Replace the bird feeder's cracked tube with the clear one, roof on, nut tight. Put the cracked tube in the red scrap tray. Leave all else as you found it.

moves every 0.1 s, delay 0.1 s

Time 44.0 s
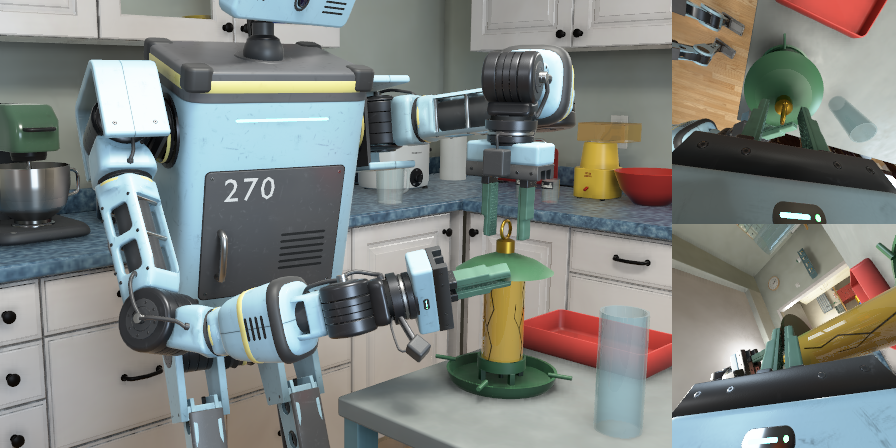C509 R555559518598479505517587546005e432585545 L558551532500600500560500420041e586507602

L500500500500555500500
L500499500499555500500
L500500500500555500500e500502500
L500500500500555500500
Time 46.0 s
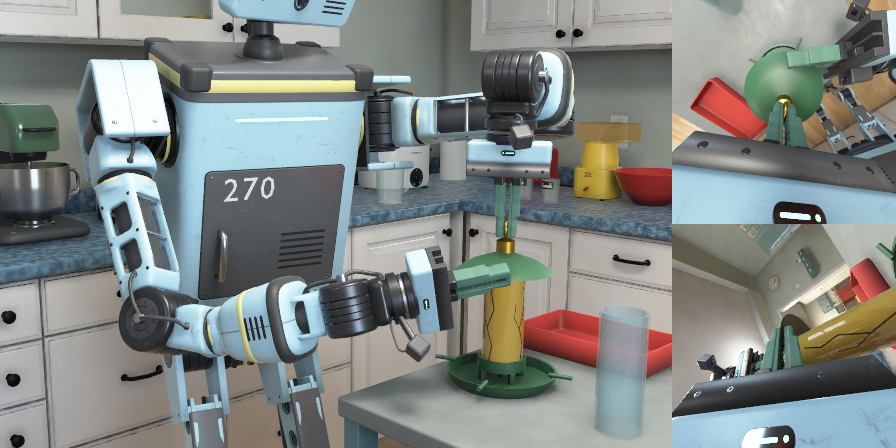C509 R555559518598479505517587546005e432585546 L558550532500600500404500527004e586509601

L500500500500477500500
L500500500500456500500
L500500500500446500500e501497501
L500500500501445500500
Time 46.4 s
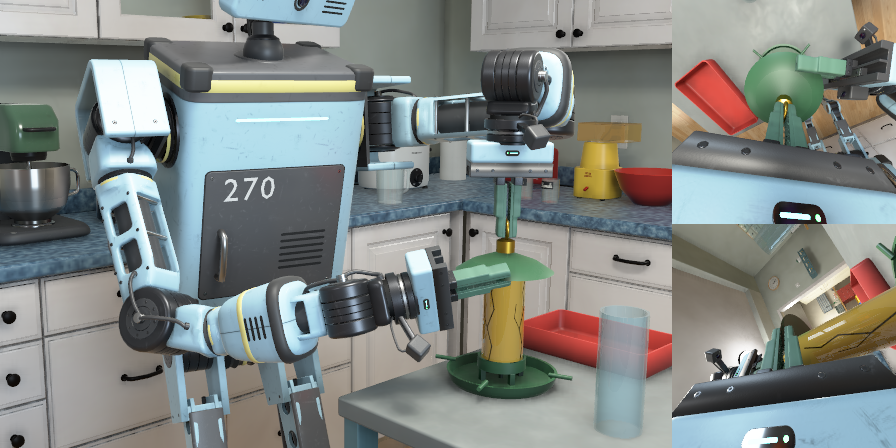C509 R555559518598479505517587546005e432586545 L558550532500600500402500483004e586509601

L501500500501445500500
L501500500501445500500e500497501
L500500500501444500500
L500501500501444500500
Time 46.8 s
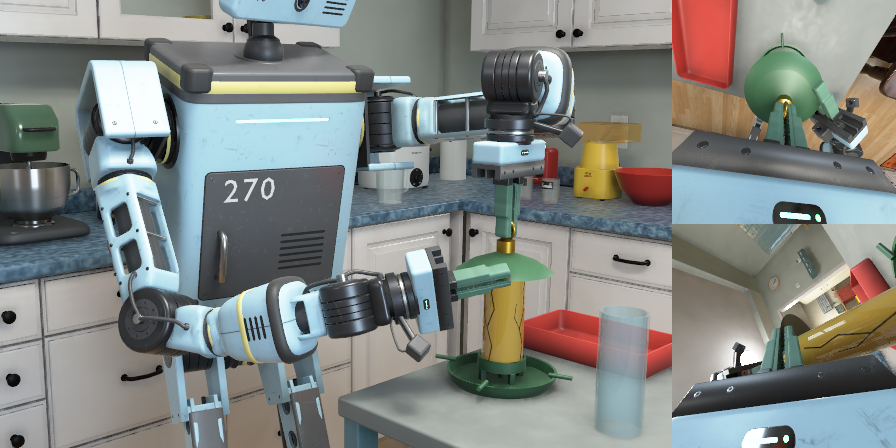C509 R555559518598479505517587546005e431586545 L558550532500600500447500415004e586508601

L500501500501445500500e500497501
L501500500501445500500
L501501500501445500500
L501501500501445500500e500497501
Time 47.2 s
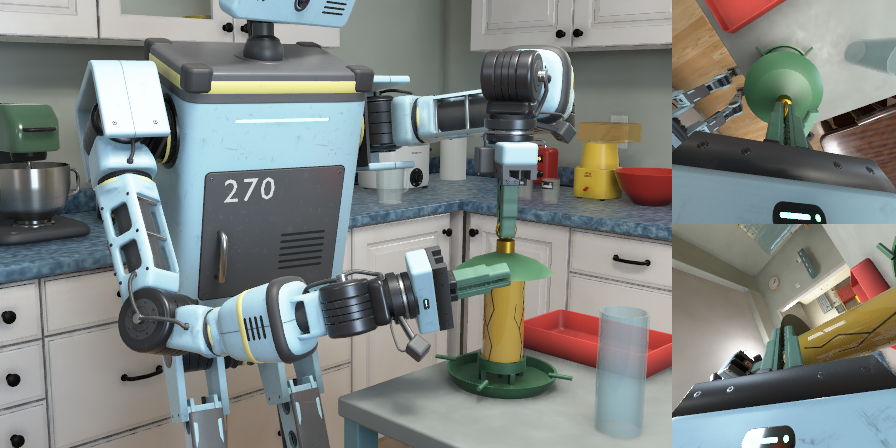C509 R555559518598479505517587546005e431586545 L558550532500600500527500404004e586507601

L501501500501444500500
L501501500501444500500
L501501500501445500500e500497501
L500501501501445500500
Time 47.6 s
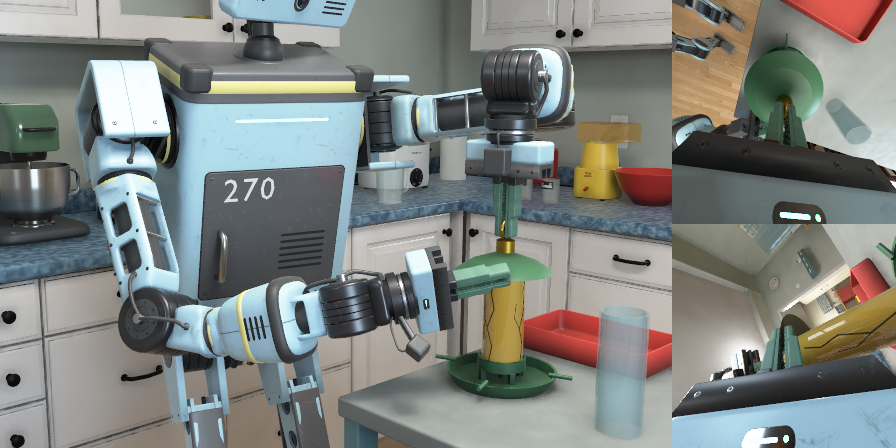C509 R555559518598479505517587546005e431586545 L558550532500600500590500456004e586505602

L500501501501445500500
L500501501501445500500e499496501
L500501501501445500500
L500501500501444500500
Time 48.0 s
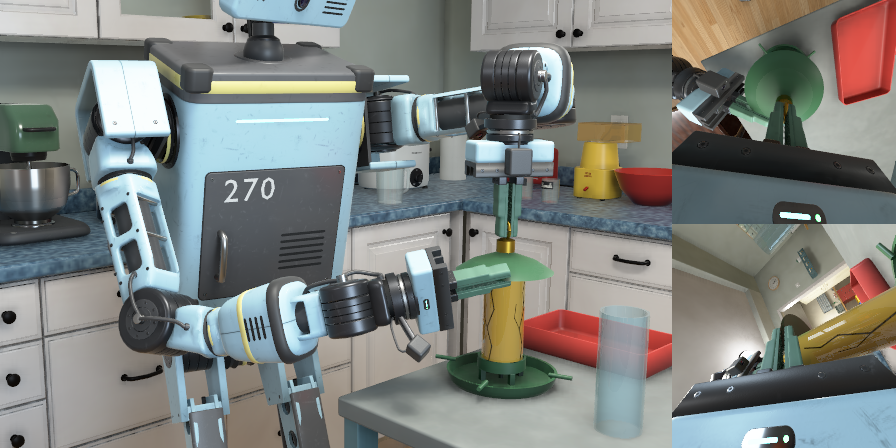C509 R555559518598479505517587546005e432585546 L558550532501600499593500537004e585504602

L500501500501444501500e500496500
L500501500501445501500
L500501500501445501500
L500501500501445501500
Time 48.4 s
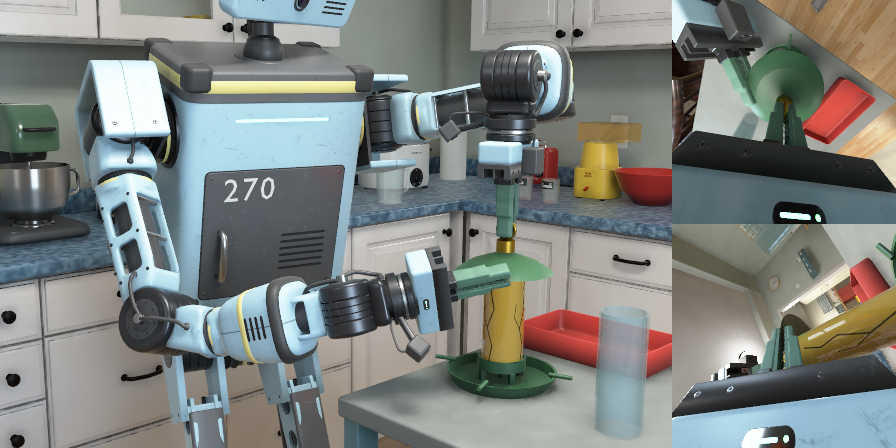C509 R555559518598479505517587546005e431586545 L558550532501600500534500594004e585502602

L500501500501445501500e499495501
L500501500500445501500
L500501500500444501500
L500501500500448501500e499494500
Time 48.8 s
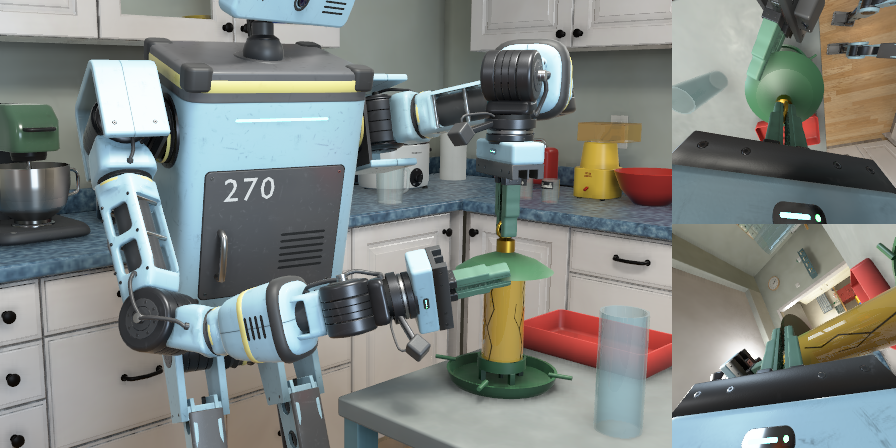C509 R555559518598479505517587546005e432585546 L558550532501600500453500588004e585500602

L500501500500468500500
L500501500500489500500
hold
hold
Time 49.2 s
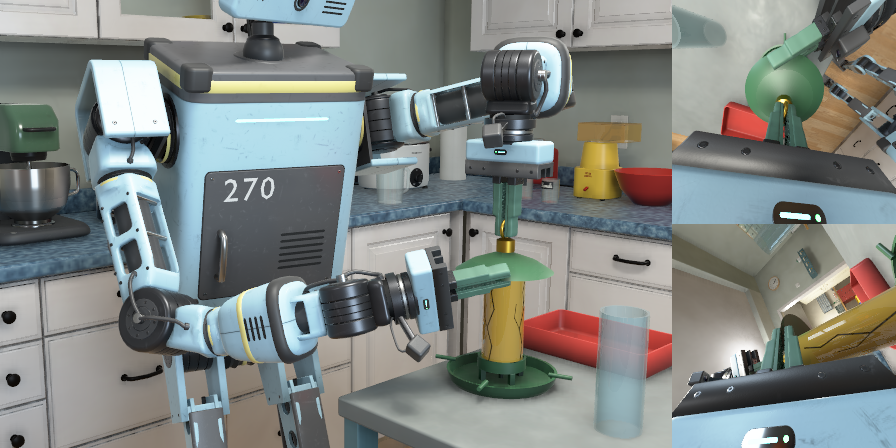C509 R555559518598479505517587546005e432586546 L558550532500600500423500563004e585499603

L500501500500501501537
hold
L500500499500500500500
hold
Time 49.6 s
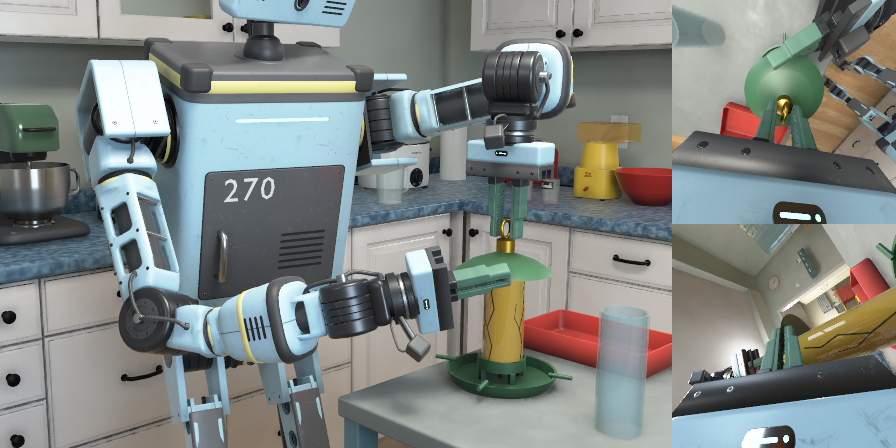C509 R555559518598479505517587546005e432586545 L558551532500600500423500564034e585499603

hold
hold
L500500501500504500500
L500500501500524500500
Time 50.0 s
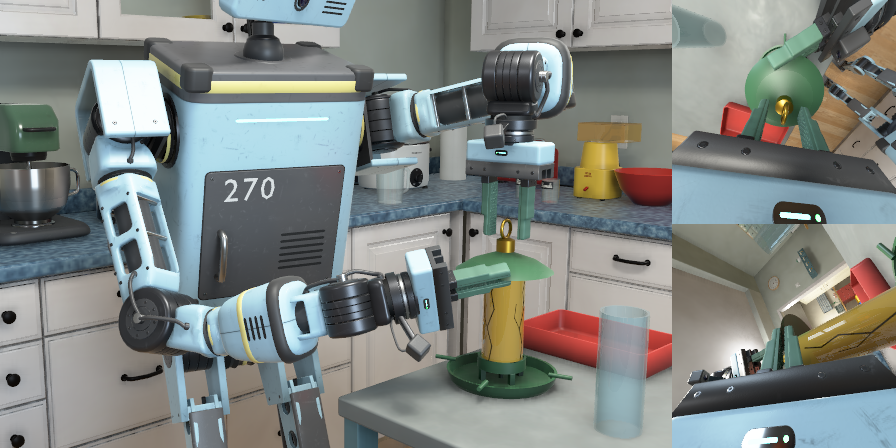C509 R555559518598479505517587546005e432585545 L558551532500600500423500564041e585499603

L500500500500544500500
L500500500500553500500
L500500500500555500500e501504500
L500500500499555501500
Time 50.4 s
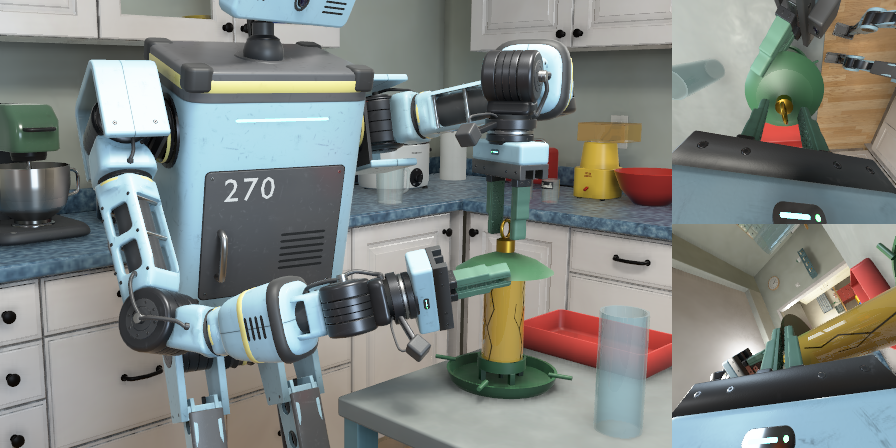C509 R555559518598479505517587546005e432586545 L558550532501600500478500597041e585501602

L500500500500555501500
L500500500500555500500e500503499
L500501500500556500500
L500500500499556500500
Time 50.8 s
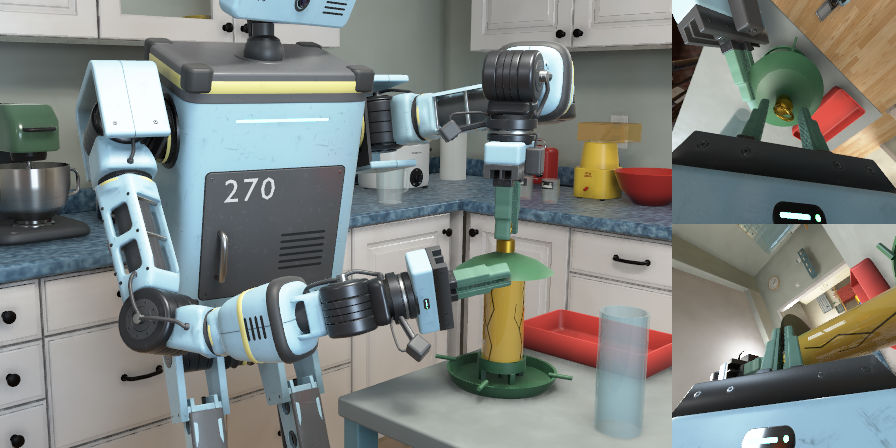C509 R555559518598479505517587546005e431586545 L558550532500600500557500582041e585503602

L500500500499555500500e500502500
L500500500500555500500
L500500500500555500500
L500502500500555500500e500503499
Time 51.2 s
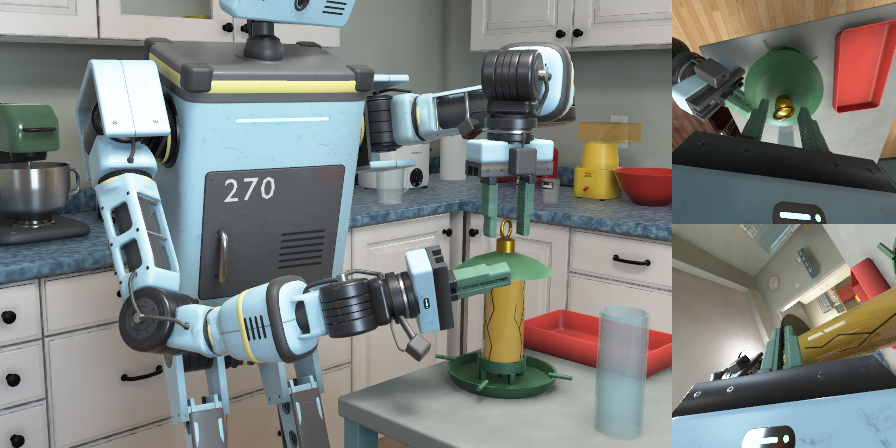C509 R555559518598479505517587546005e432585546 L558550532500600500599500512041e586505602

L500500500500555500500
L500499500500555500500
L500500500500555500500e501503501
L500500500499555501500
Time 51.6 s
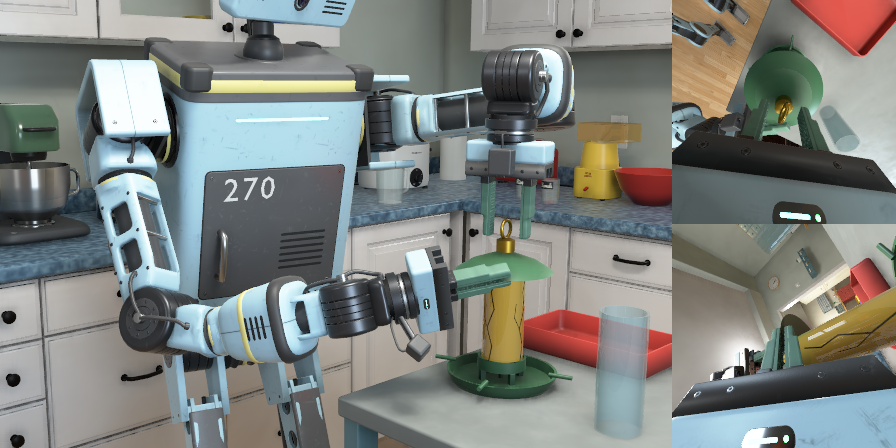C509 R555559518598479505517587546005e432585546 L558550532500600500575500434041e585506601

L500500501500555501500
L500500501500556500500e500501500
L500500500499555500500
L500499500499555500500
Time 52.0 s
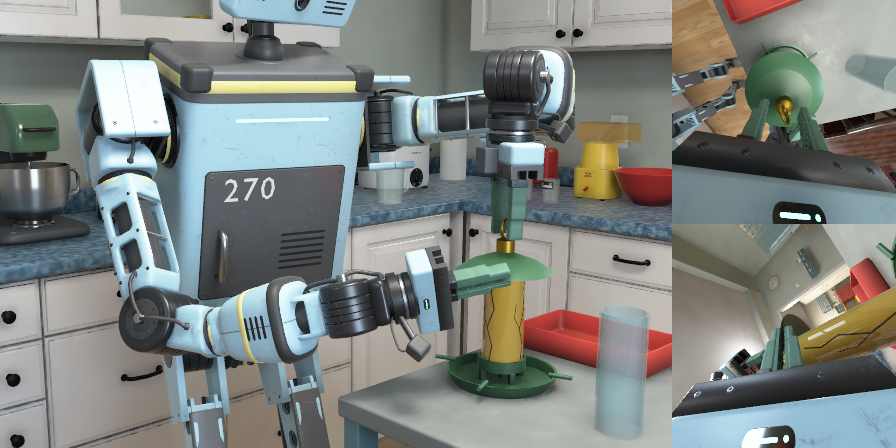C509 R555559518598479505517587546005e432585545 L558550532500600500501500400041e586507601

L500500500499555500500e500501500
L499500500499555500500
L500500500500555500500
L500501500500555500500e500502499
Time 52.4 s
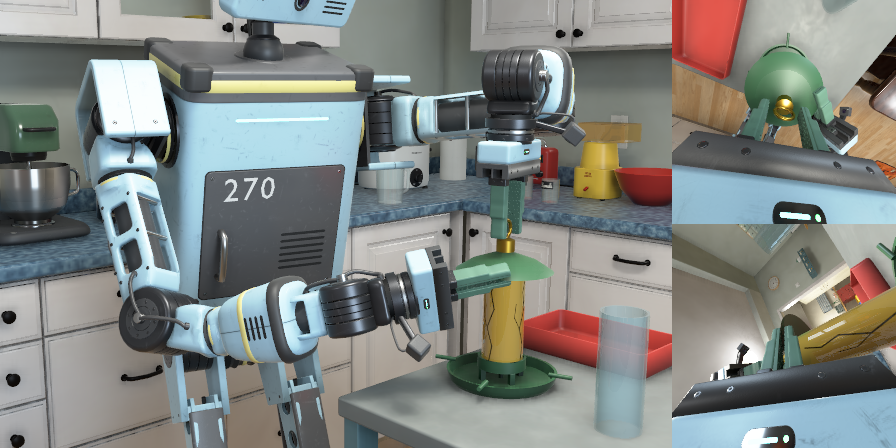C509 R555559518598479505517587546005e432585546 L558550532500600500427500432041e586508601

L500500500499555501500
L500499500499555501500
L500500500500552500500e499500500
L500500500500532500500
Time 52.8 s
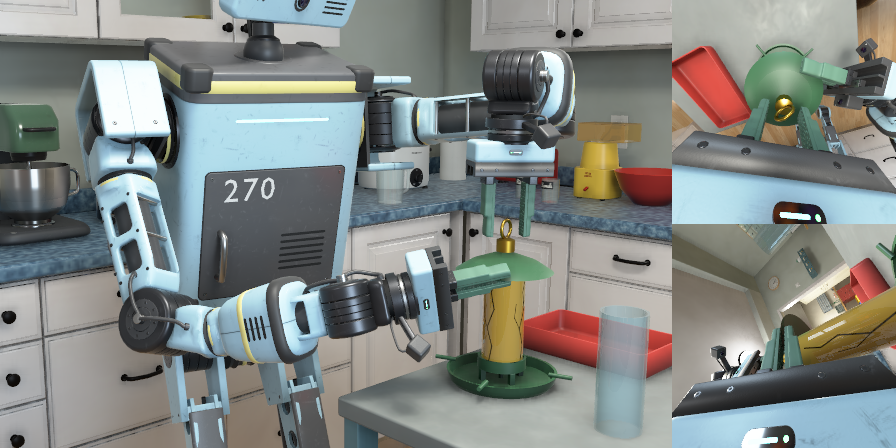C509 R555559518598479505517587546005e432585545 L558550532500600500400500508041e586509601

L500500500500511500500
L500501500
L500500500500500500460
hold
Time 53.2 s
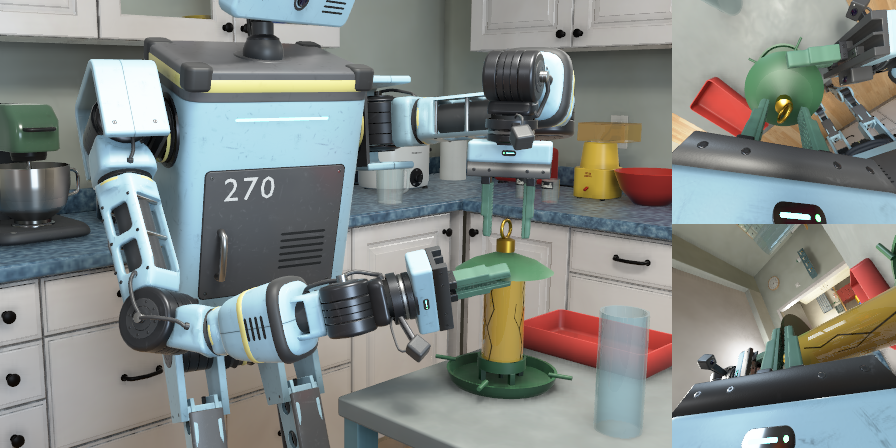C509 R555559518598479505517587546005e432585546 L558550532500600500404500527041e585509601

hold
hold
hold
hold
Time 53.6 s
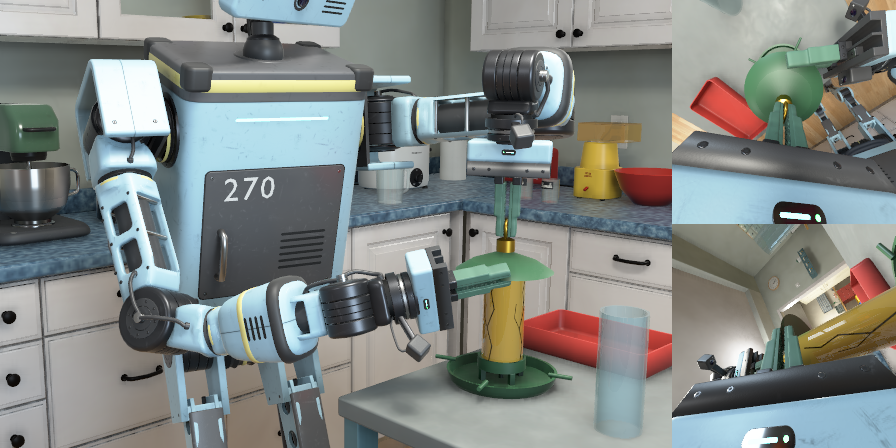C509 R555559518598479505517587546005e432585546 L558550532500600500404500527005e586509601

L500500500500496500500
L500500500500477500500
L500500500500456500500
L500500500500447500500e501498501
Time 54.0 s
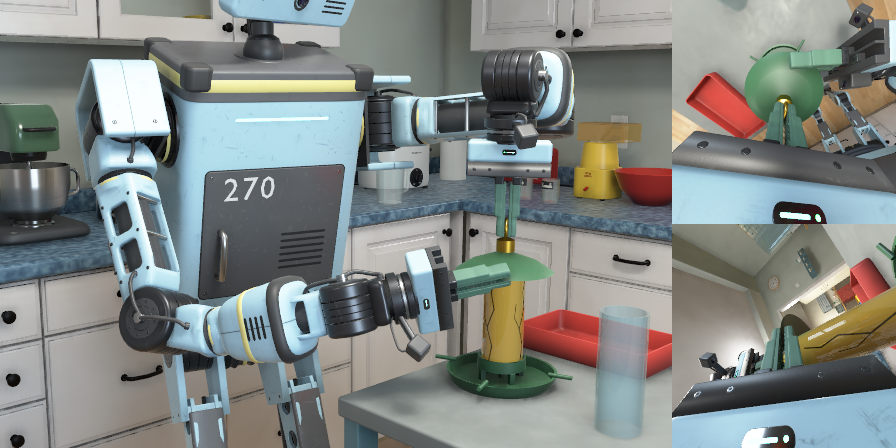C509 R555559518598479505517587546005e432585546 L558550532500600500400500503004e586509601

L500500500501445500500
L500500500501445500500
L500500500501445500500e500497501
L500500500501444500500
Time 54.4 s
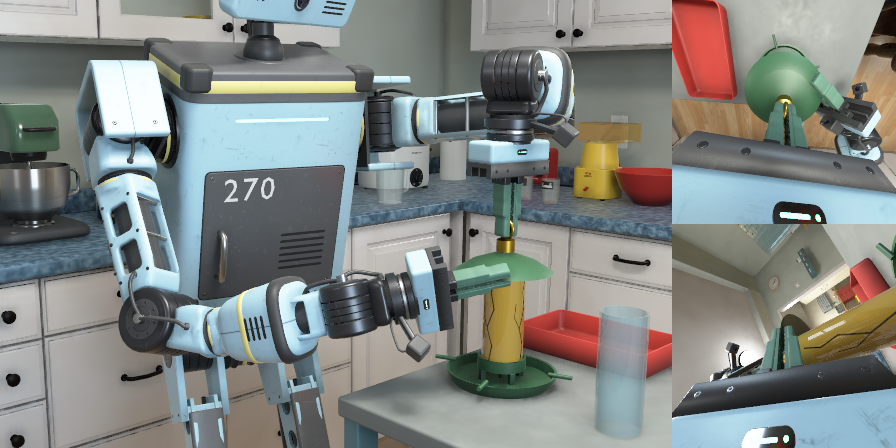C509 R555559518598479505517587546005e432586545 L558550532500600500430500428004e586508601

L500500500501444500500
L501500500501445500500e500497501
L501500500501445500500
L500500500501445500500
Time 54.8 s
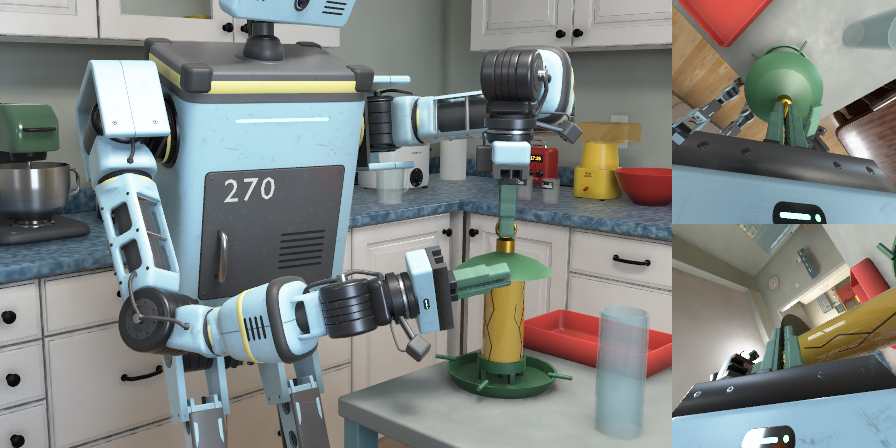C509 R555559518598479505517587546005e432585545 L558550532500600500507500400004e586507601

L500500500501445500500e500496501
L500500500501444500500
L500500500501444500500
L501500500501445500500e500496501
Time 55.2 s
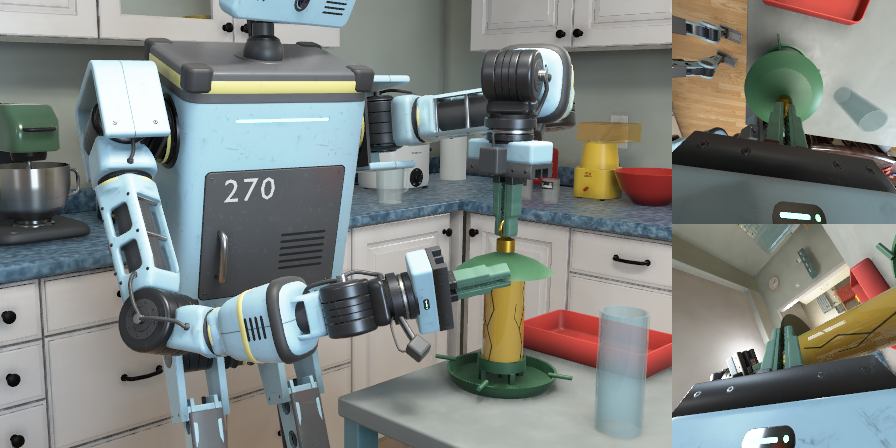C509 R555559518598479505517587546005e432586545 L558550532500600500579500439004e586506602

L500500500501445500500
L500501500501444500500
L500501500501444500500e499496501
L500501500501445500500
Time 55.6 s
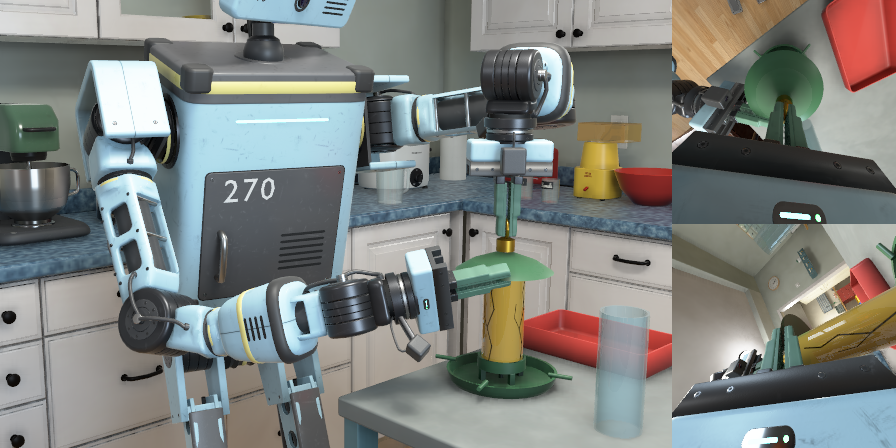C509 R555559518598479505517587546005e431586545 L558550532500600499598500518004e586504602

L500501500501445500500
L500501500501445501500
L500501500501445501500e500496501
L500501500501444501500
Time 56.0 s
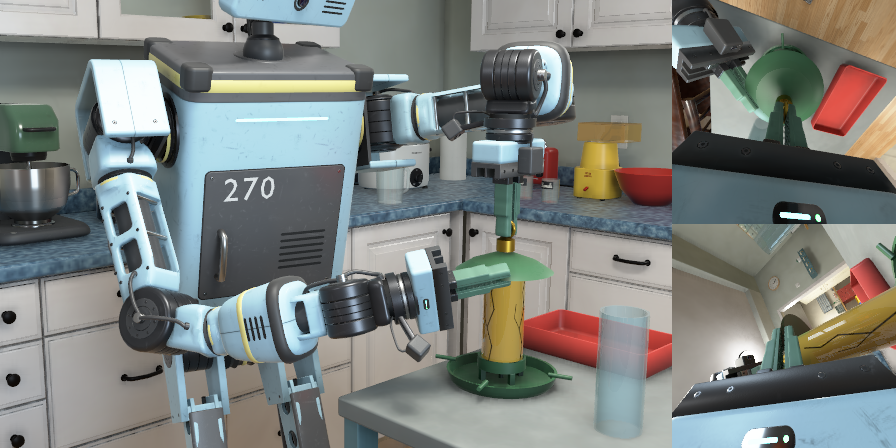C509 R555559518598479505517587546005e432585546 L558550532501600499553500585004e585503602

L500501500501444501500
L500501500501445501500e499495501
L500501500500445501500
L500501500500445501500
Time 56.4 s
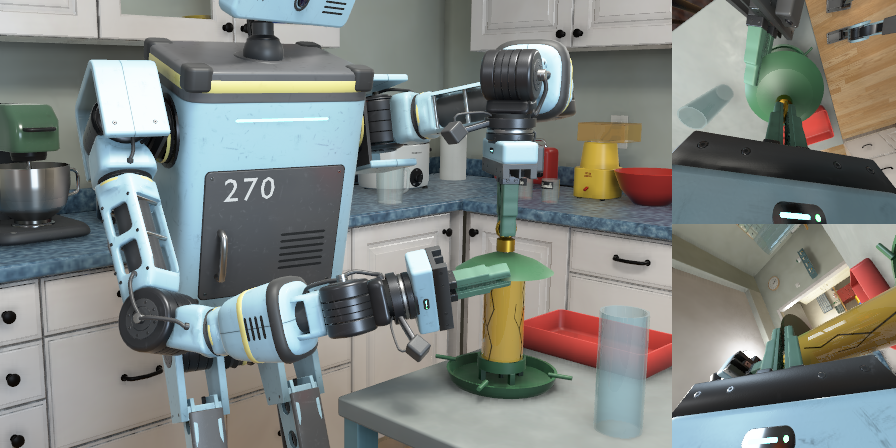C509 R555559518598479505517587546005e432585546 L558550532501600500472500596004e585500602

L500501500500449501500
L500501500500468501500e500496500
L500501500500488501500
hold
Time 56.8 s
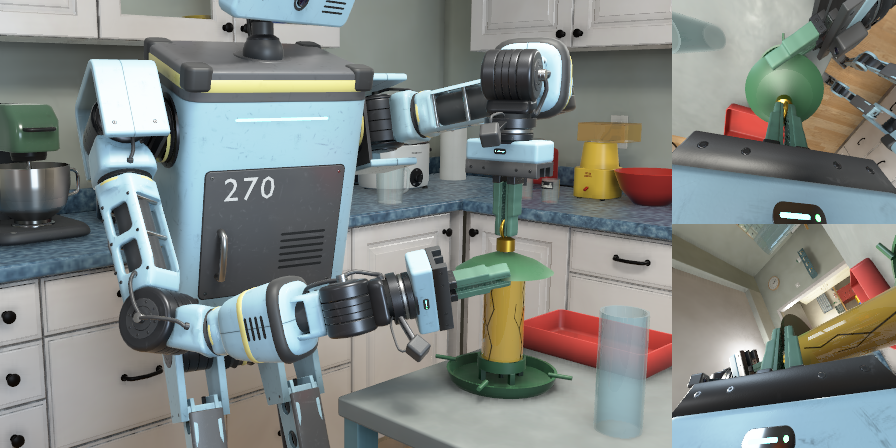C509 R555559518598479505517587546005e432586545 L558550532500600500423500564004e585499603

hold
L500501500500501500537
hold
hold
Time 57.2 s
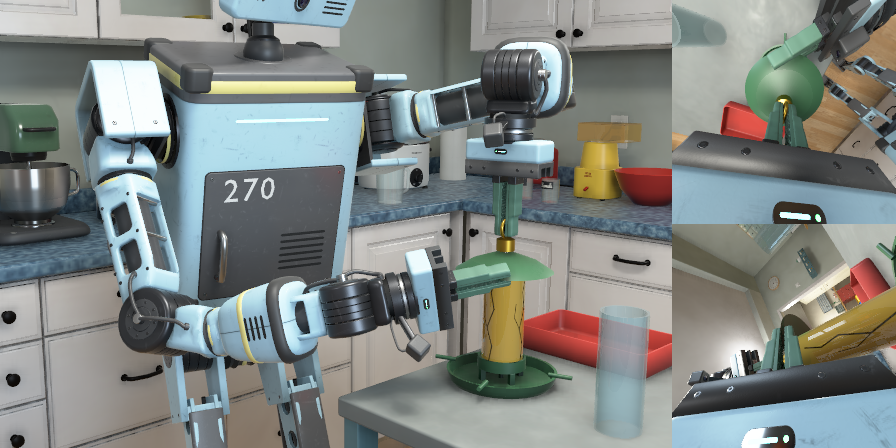C509 R555559518598479505517587546005e431586545 L558550532501600500423500563020e585499602

hold
hold
hold
L500500499500503501500
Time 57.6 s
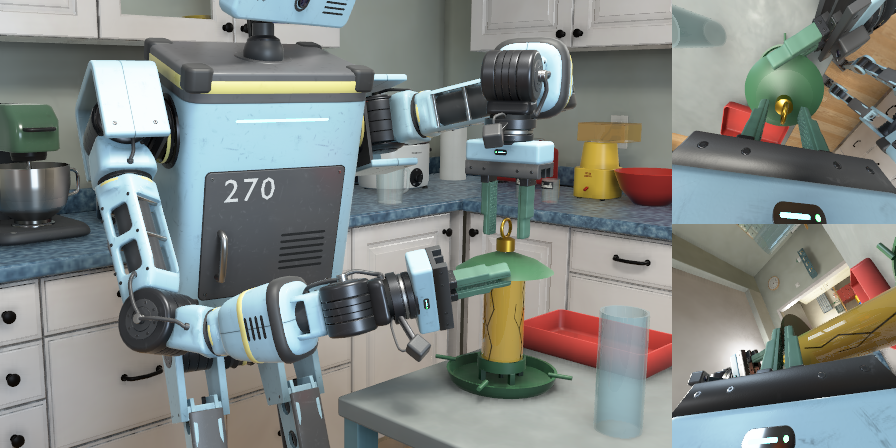C509 R555559518598479505517587546005e431586545 L558550532500600500423500564041e585499603

L500500500500521501500
L500500500500541500500
L500500500500550500500
L500500500499551500500e500502500
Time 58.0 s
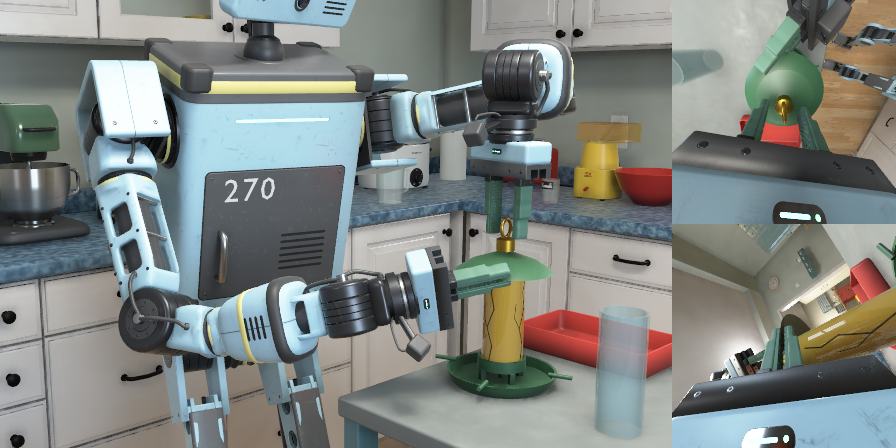C509 R555559518598479505517587546005e431586545 L558550532500600500464500593041e585501602

L500500500499551500500
L500499500500551500500
L500501500500551500500
L500500500500552500500e501502500
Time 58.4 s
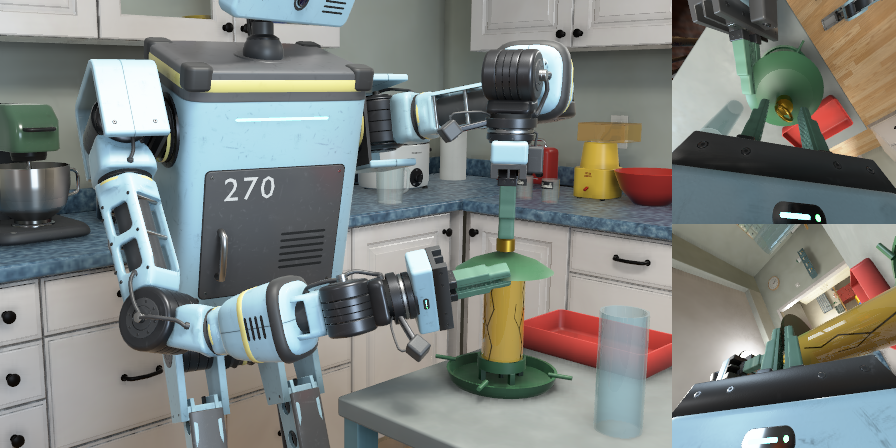C509 R555559518598479505517587546005e432585546 L558550532500600500540500592041e585503602

L500500500500551500500
L500500500500551500500
L500499500499551501500e500502500
L500500500500551501500
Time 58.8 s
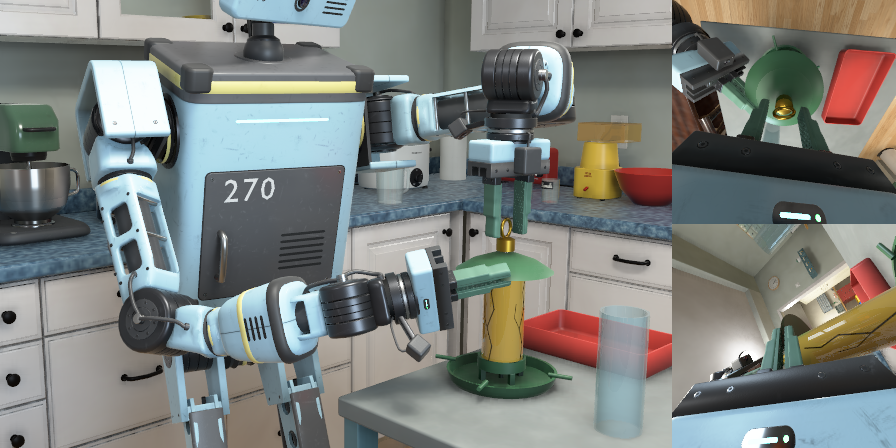C509 R555559518598479505517587546005e431585545 L558550532500600500593500537041e585504602

L500500500500551500500
L500501501500548500460
L500500500499530500500e501499501
L500500500
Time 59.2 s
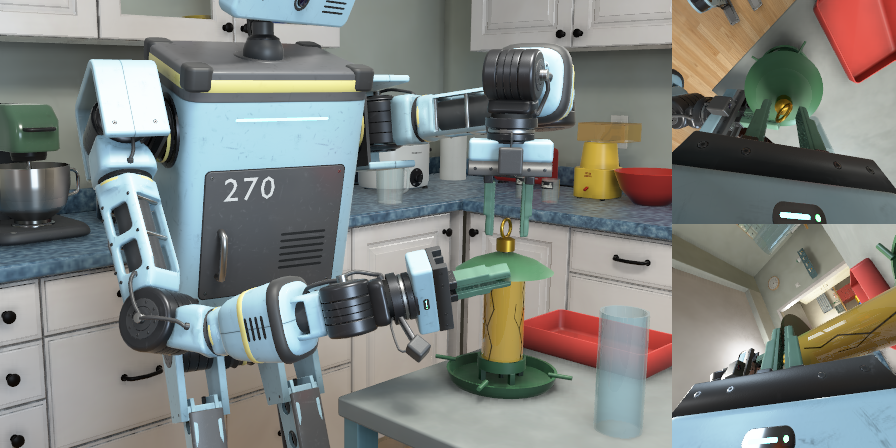C509 R555559518598479505517587546005e432585546 L558550532500600500597500474021e586505602

L500500500500501500500
hold
hold
L500500500500497500500
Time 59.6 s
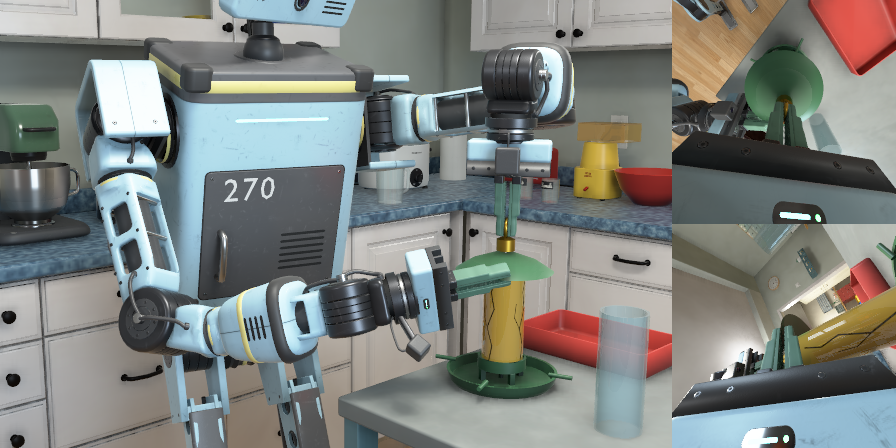C509 R555559518598479505517587546005e432585545 L558550532500600500596500473004e586505602

L500500500501481500500
L500499500501463500500
L500499500501455500500
L500499500501454500500e499495500
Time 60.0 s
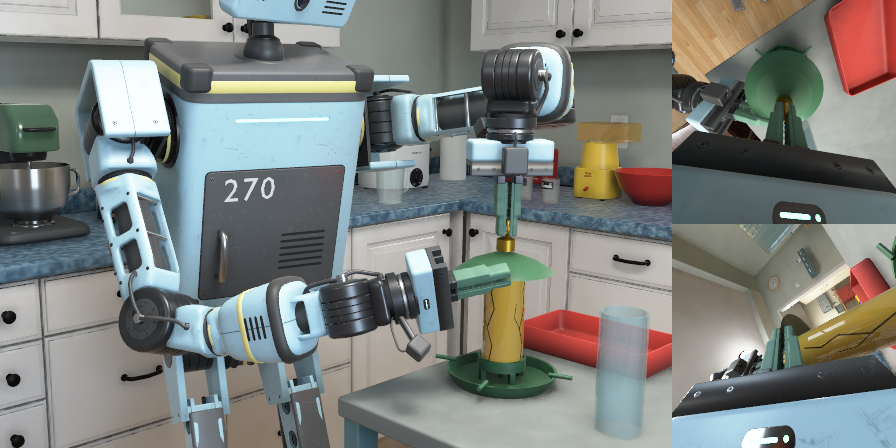C509 R555559518598479505517587546005e432586545 L558550532500600500598500519004e586505602

L500499500501454500500
L500498500501454500500
L500498500501454500500
L500498501500454501500e499493500
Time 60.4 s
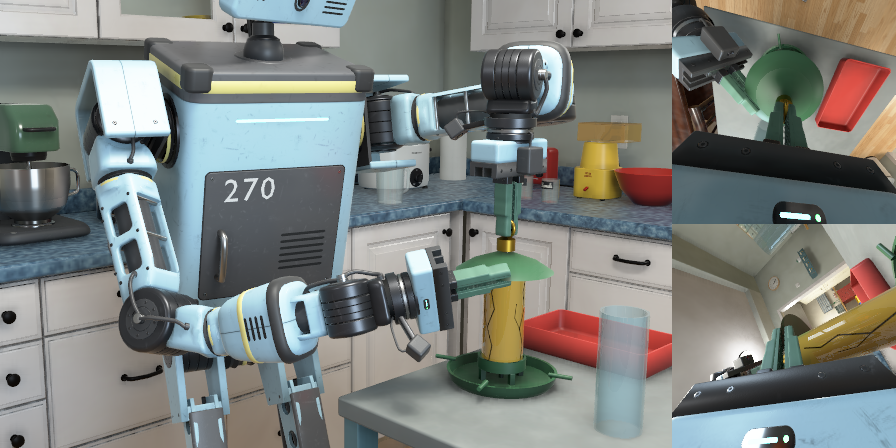C509 R555559518598479505517587546005e432586545 L558550532501600500563500578004e585503602

L499497501500454500500
L499497501501457500500
L500497500500473501500
hold
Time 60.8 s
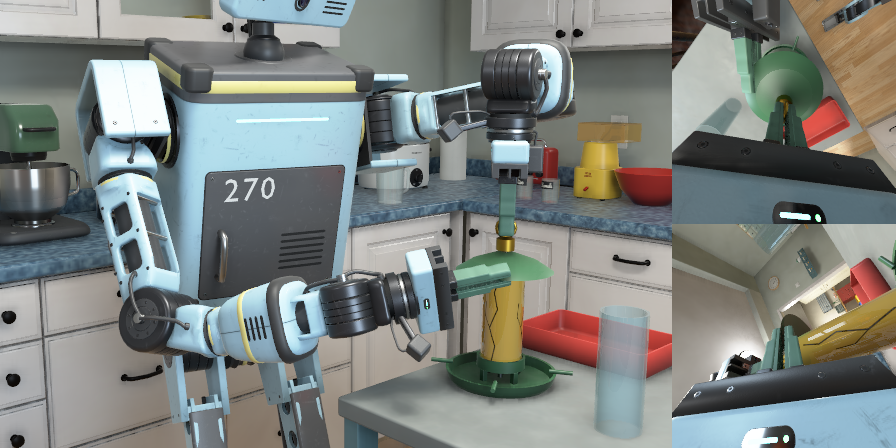C509 R555559518598479505517587546005e432585545 L558550532500600500510500599004e585502602

L500497500500499500500
hold
hold
L499500500
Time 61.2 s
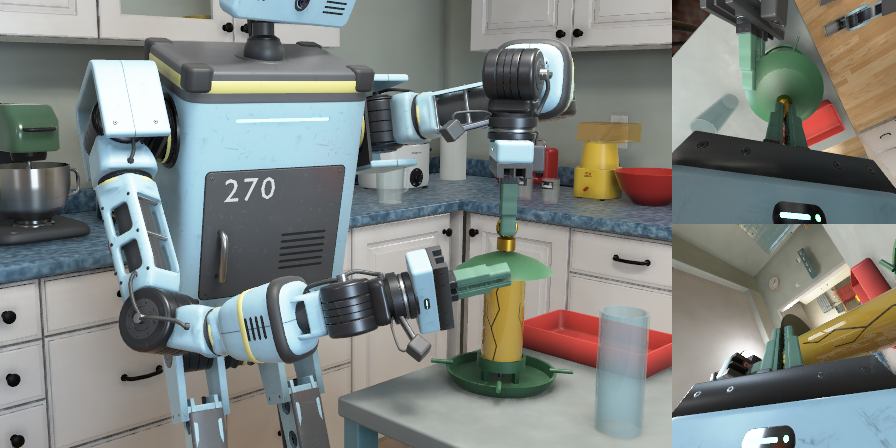C509 R555559518598479505517587546005e432585545 L558550532500600500509500600004e585502602

L499502500500497500500
L500502500500481500500
L500501500500465500500
L501501500501458500500e500496502
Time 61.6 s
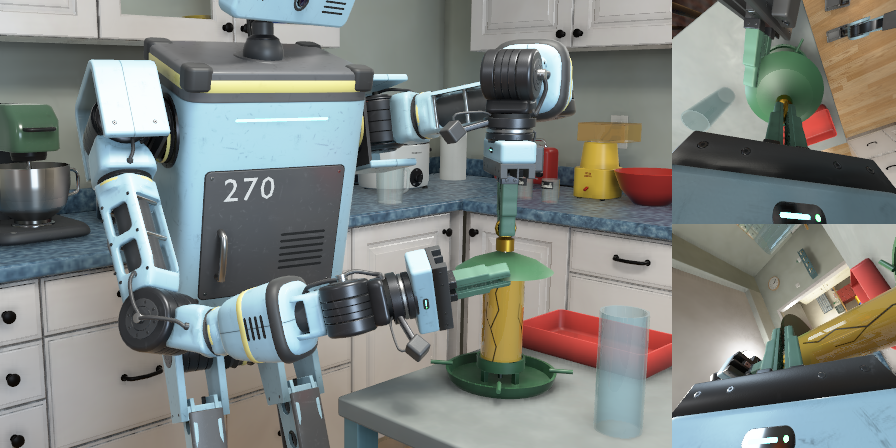C509 R555559518598479505517587546005e432585546 L558550532501600500482500598004e585501602

L501501500500456501500
L501501500500455500500
L501501500500459500500
L501500500500475500500e500496501
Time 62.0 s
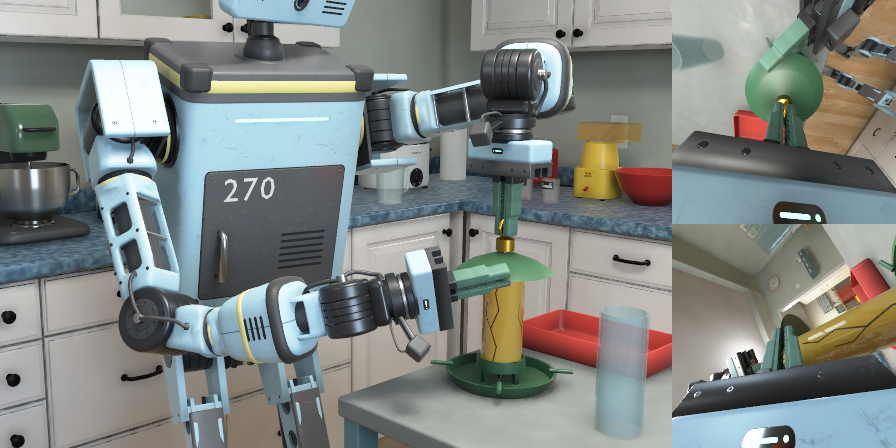C509 R555559518598479505517587546005e432586546 L558550532500600500426500567004e585500602

L501499501500491500500
L501498500
L501497500
hold
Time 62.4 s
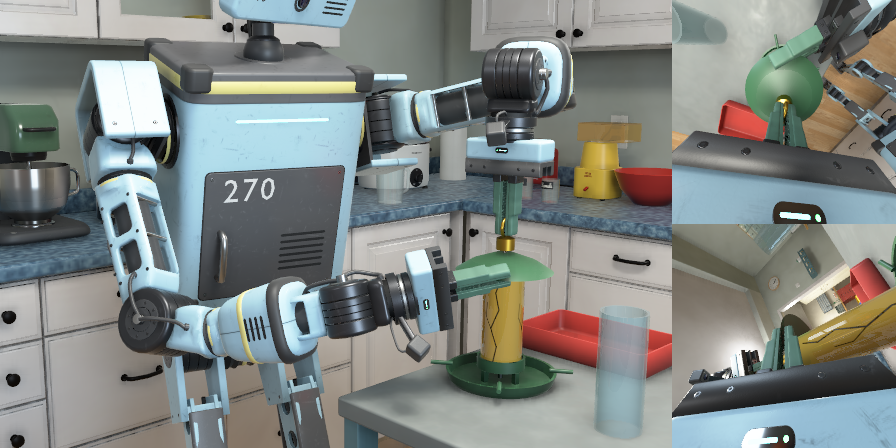C509 R555559518598479505517587546005e431586545 L558549532500600500421500561004e585499603

hold
L500499500
hold
L500497500
L501488500500502500500
L504480500500506500500
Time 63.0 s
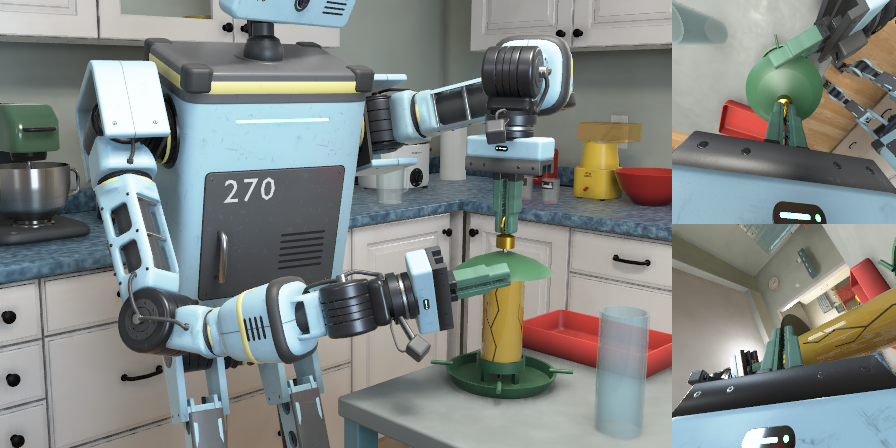C509 R555559518598479505517587546005e431586545 L558548532500600500421500561004e585498603

L511485498500518500500
L518494495500532500500
L523501493500540500500e501504500
L525504493500543500500e501505501
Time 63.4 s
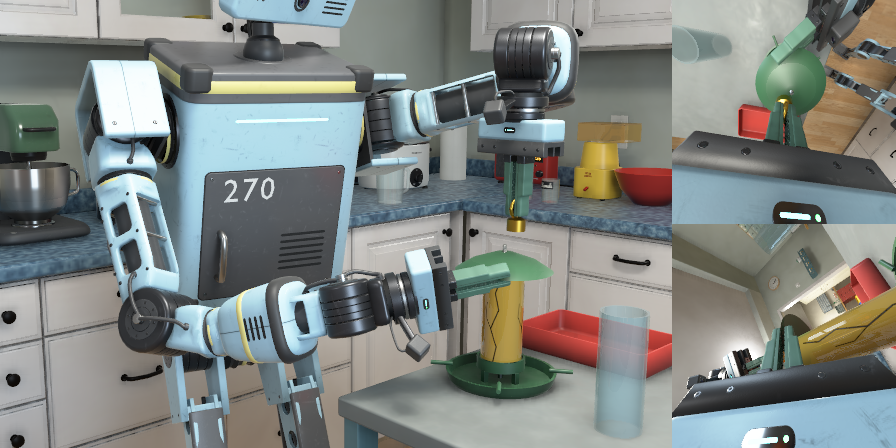C509 R555559518598479505517587546005e431586545 L564543530500600500447500585004e585498602

L525504493499545500500e501506499
L526503493499546500500e500506498
L526504493500545500500e499506497
L525504493500545500500e498505496
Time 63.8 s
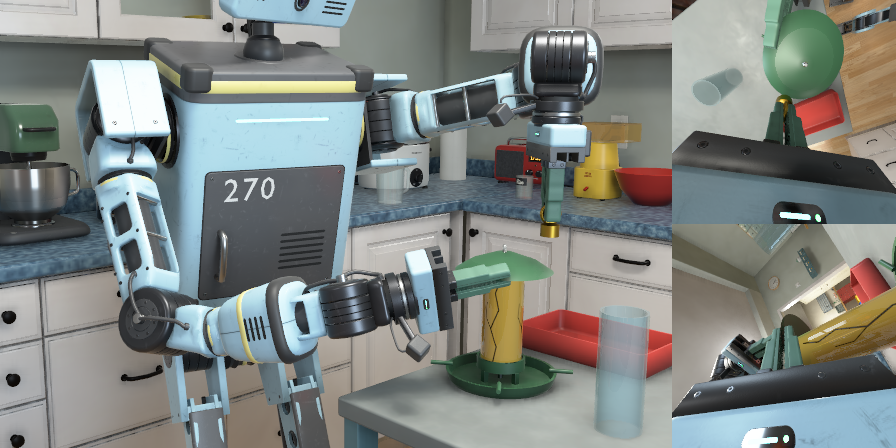C509 R555559518598479505517587546005e432585546 L575545527500600500512500599004e585501602

L525505493499546500500e498505495
L526503493499546500500e497504495
L526503493499545500500e496504493
L525505493499545500500e495504492
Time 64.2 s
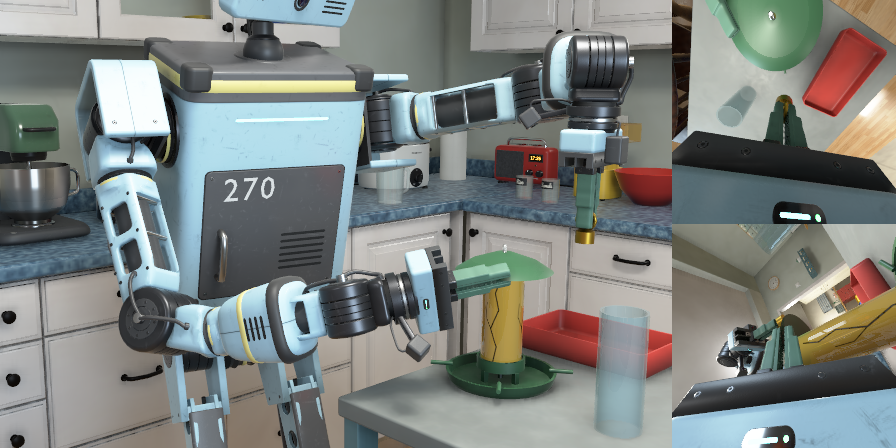C509 R555559518598479505517587546005e432586546 L587546524500600500572500569004e583503599

L525505493499546500500e493503491
L524507494499546499500
L520516495499545499500
L517526495499545500500
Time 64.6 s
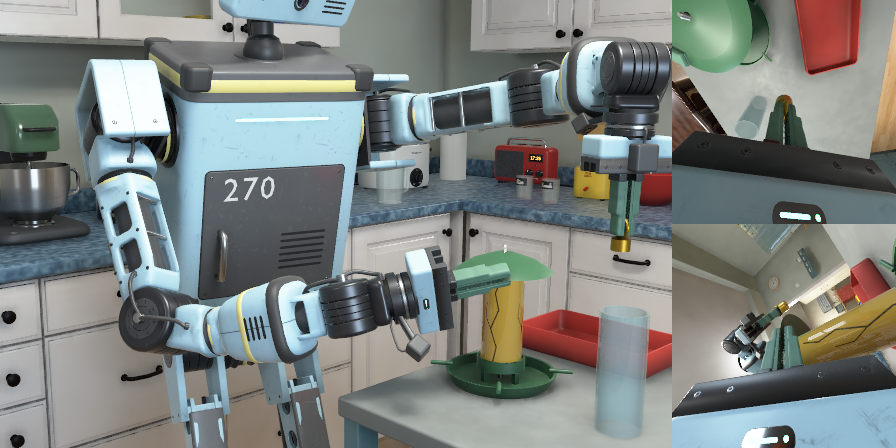C509 R555559518598479505517587546005e432585546 L597549522500600500600500508004e581506595

L512538496499545500500
L507549498499544499500
L504557499499542499500e502525500
L501558500499540500500
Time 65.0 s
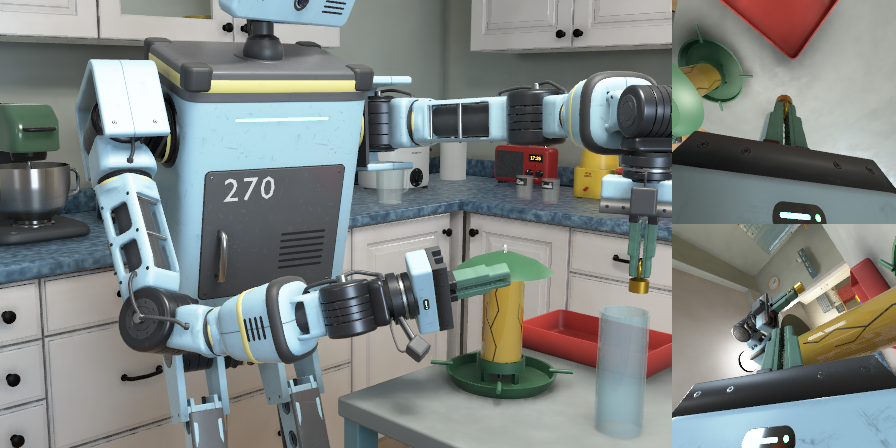C509 R555559518598479505517587546005e432585546 L602568520500600500583500444004e580516594

L500553500499535500500
L500546500500530500500
L499534500500522500500
R500498500 L499524500499514500500
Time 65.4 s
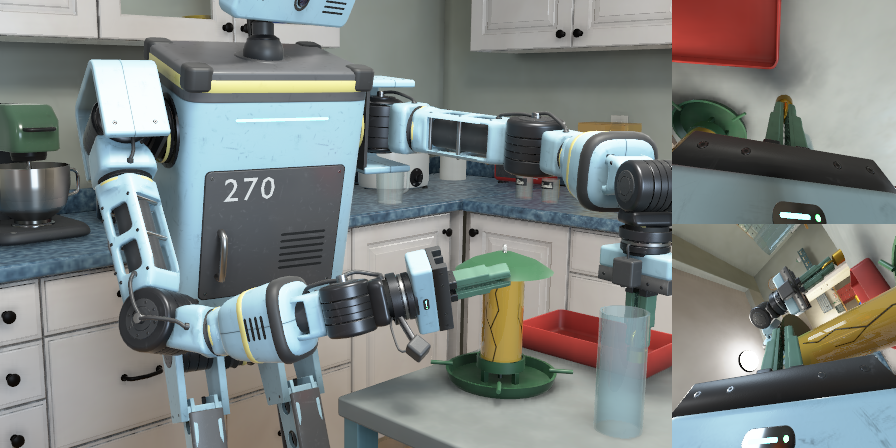C509 R555559518598479505517587546005e432585546 L602590520500600501546501411004e578526592

R500493501 L500517501499508500500
R500487501 L500514501
R500483500 L500509500500501500500
R500483500 L500505500500501500518
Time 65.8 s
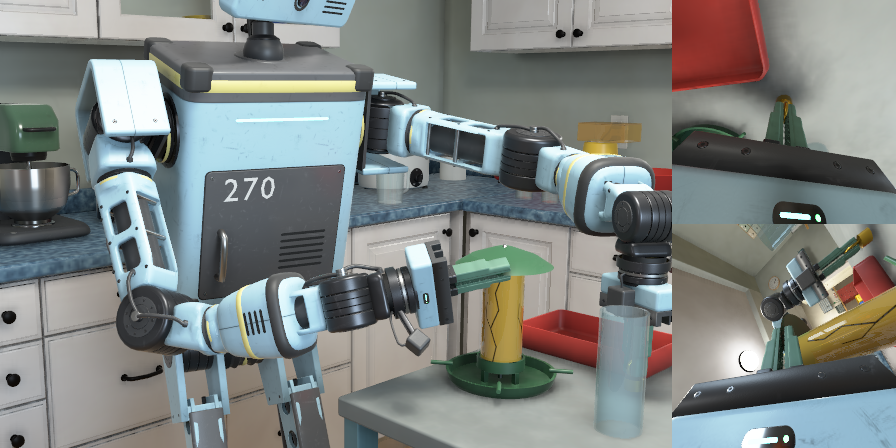C509 R555555518598479505517587546005e431583542 L602597520500600500537500407004e577530592

R500489500 L500503500
L500502500
hold
hold
